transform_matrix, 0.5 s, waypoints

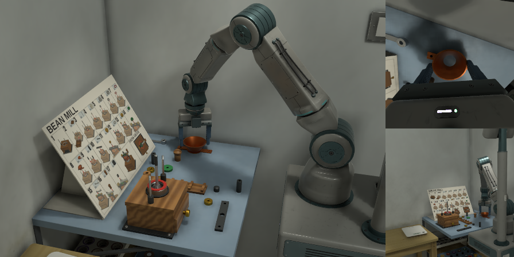R 499 -199 35, 0 0 -100, -93 -38 0, 83. Camera 169 1090 767, 23 -86 -46, -97 -26 1
matrix: 0.379 -0.926 -0.003 0.499 -0.926 -0.379 -0.002 -0.199 0.000 0.004 -1.000 0.035; gripper: 0.083

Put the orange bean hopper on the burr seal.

matrix: 0.485 -0.874 0.004 0.499 -0.874 -0.485 -0.005 -0.190 0.006 -0.001 -1.000 0.068; gripper: 0.073
